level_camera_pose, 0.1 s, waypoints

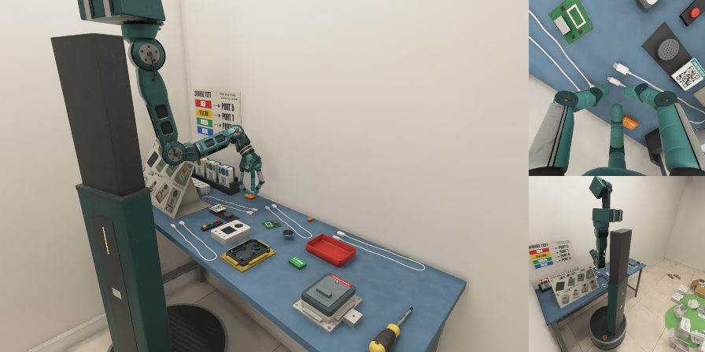R -54 475 1177, 4 100 -1, -82 4 57, 24, tips 0 -20 153, 17 10 152, -17 10 152. Base. Camera 1404, 0 33 94, 100 0 0
R487619544504600499418504557024t500500500i500500500m500500500 B500500500

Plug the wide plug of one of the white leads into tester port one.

R485629544505600497420506560024i500500501m500500501 B500500499
